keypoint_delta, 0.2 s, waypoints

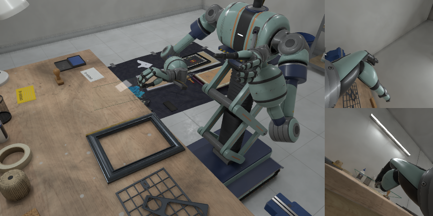R -91 648 979, -82 42 -39, -37 -91 -20, 0, tips 15 41 124, 20 52 124, 5 52 124, -13 50 122. L 189 345 638, -93 -13 -35, -36 12 92, 96, tips 15 12 123, 21 -106 124, 4 -106 125, -13 -107 122. Camera 682, 0 62 78, 100 0 0

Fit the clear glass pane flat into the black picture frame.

R471463495500500496499491493t506538478i500480489m500490494r502492497 L500500500
